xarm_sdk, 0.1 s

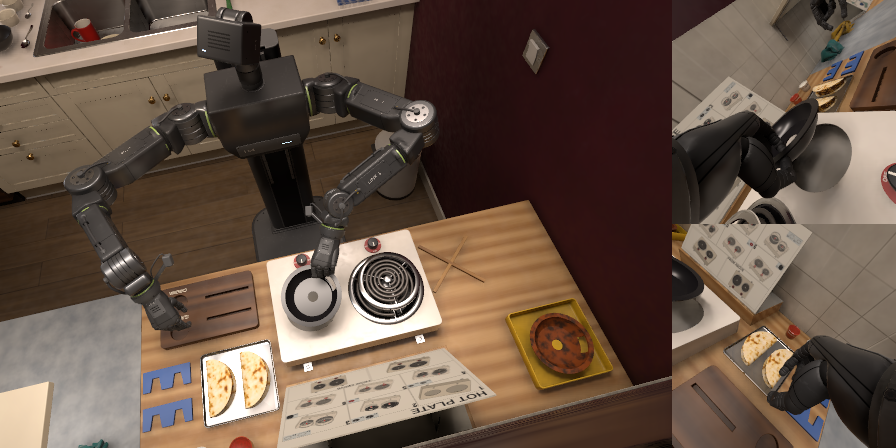R 601 -288 1061, -12 19 -97, 98 20 -9, 14, tips 13 21 104, 13 58 105, 5 37 63, -8 34 56, -18 33 50. L 557 58 1020, 22 -13 -97, -81 52 -25, 0, tips 14 -31 90, 16 -42 92, 6 -38 52, -8 -36 48, -18 -34 43. Base. Camera 999 54 2030, -50 7 -87, 24 97 -6
right.set_servo_cartesian([600.9, -287.9, 1061.5, -174.9, -11.8, 100.3])
right.set_gripper_position(143)
right.move_thumb(12.7, 20.9, 104.4)
right.move_index(13.0, 57.6, 105.0)
right.move_middle(5.1, 36.5, 62.5)
right.move_ring(-7.9, 34.1, 55.6)
right.move_little(-18.0, 32.9, 50.4)
left.set_servo_cartesian([557.2, 57.9, 1019.7, -165.3, 0.5, -122.5])
left.set_gripper_position(0)
left.move_thumb(14.3, -30.7, 90.2)
left.move_index(16.1, -41.7, 91.9)
left.move_middle(5.5, -37.8, 52.5)
left.move_ring(-8.2, -35.5, 47.7)
left.move_little(-18.2, -34.0, 43.1)
base.move(0.0, 0.0, 0.0)

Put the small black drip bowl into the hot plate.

right.set_servo_cartesian([600.8, -287.6, 1061.5, -174.9, -11.8, 100.3])
right.set_gripper_position(140)
right.move_thumb(12.9, 21.0, 104.4)
right.move_index(12.8, 57.9, 105.0)
right.move_middle(5.1, 36.5, 62.6)
right.move_little(-17.4, 32.9, 49.6)
left.set_servo_cartesian([557.5, 50.9, 986.1, -164.9, 0.2, -124.0])
left.set_gripper_position(4)
left.move_thumb(16.5, -43.6, 83.0)
left.move_index(19.2, -29.7, 83.1)
left.move_middle(5.5, -37.8, 52.4)
left.move_ring(-8.5, -34.9, 48.2)
left.move_little(-17.9, -34.1, 43.0)
base.move(0.0, -0.1, 0.0)
